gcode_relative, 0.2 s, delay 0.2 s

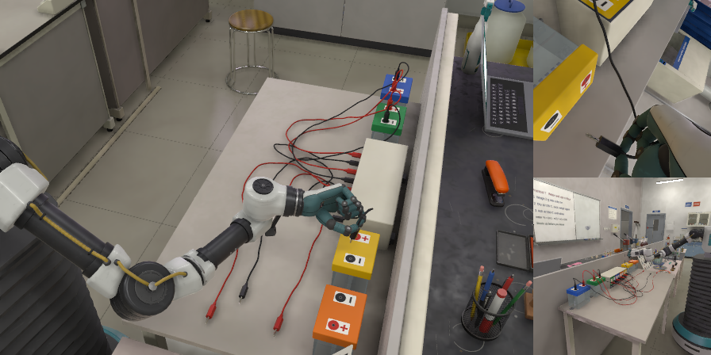R 429 -722 212, -17 -98 -13, 99 -17 -3, 0, tips 18 37 106, 19 54 107, 6 45 63, -10 43 56, -22 41 51. Base. Camera -303 -917 1019, 64 37 -67, 51 -86 0

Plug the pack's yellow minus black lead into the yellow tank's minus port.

G91 G1 X-3.7 Y0.1 Z-11.7 A-2.1 B-1.5 C-1.1 S0.0
